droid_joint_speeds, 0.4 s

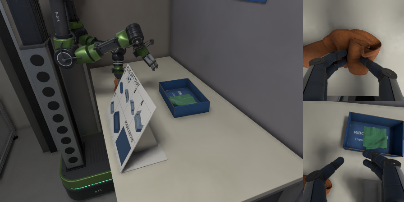R joints 15 -12 123 44 -99 66, 462 -224 201, 50 0 -87, 16 -98 9, 42, tips 0 -30 145, 12 29 147, -12 29 146. L joints -49 -4 93 26 -77 113, 298 -68 33, 7 19 -98, -39 -90 -20, 29, tips 0 23 146, 12 -24 146, -12 -23 147. Torso joints 748. Base. Camera 156 -1223 625, 24 81 -53, 95 -30 -4

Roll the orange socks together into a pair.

[0.00, 0.00, 0.00, 0.00, 0.00, 0.00, 0.66, 0.000, 0.000, 0.000, 0.000, 0.000, 0.000, 0.000, 0.000, 0.000, -0.31, 0.19, -0.20, -0.50, -0.10, 0.52, 0.86, 0.000, -0.009, -0.003, 0.000, 0.010, 0.000, 0.000, 0.009, 0.000, 0.000, 0.000, 0.000, 0.000]
